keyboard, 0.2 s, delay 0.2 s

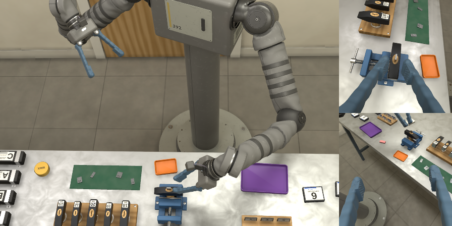R -334 1287 1037, 53 60 -60, -69 -10 -71, 124. L -91 1469 645, -71 71 4, 6 0 100, 25. Camera 1616, -7 84 53, 100 8 0

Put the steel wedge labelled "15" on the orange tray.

L> a8 f8 w1 x6
